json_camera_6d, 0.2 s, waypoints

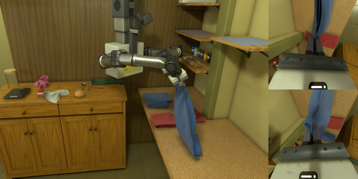R 289 -15 1178, 47 73 49, -86 50 7, 5. L 271 -66 1295, 49 85 19, -87 46 18, 5. Base. Camera 891, 2 -92 -39
{"right": {"position": [0.289, -0.015, 1.178], "rotation": [0.196, 0.460, -0.866, -0.860, 0.505, 0.073], "gripper": 0.005}, "left": {"position": [0.271, -0.066, 1.295], "rotation": [-0.065, 0.251, -0.966, -0.868, 0.464, 0.179], "gripper": 0.005}, "base": [0.000, 0.000, 0.000]}

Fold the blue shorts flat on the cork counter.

{"right": {"position": [0.271, -0.015, 1.175], "rotation": [0.194, 0.465, -0.864, -0.875, 0.480, 0.062], "gripper": 0.002}, "left": {"position": [0.253, -0.065, 1.293], "rotation": [-0.060, 0.248, -0.967, -0.883, 0.439, 0.167], "gripper": 0.000}, "base": [0.000, 0.000, 0.000]}
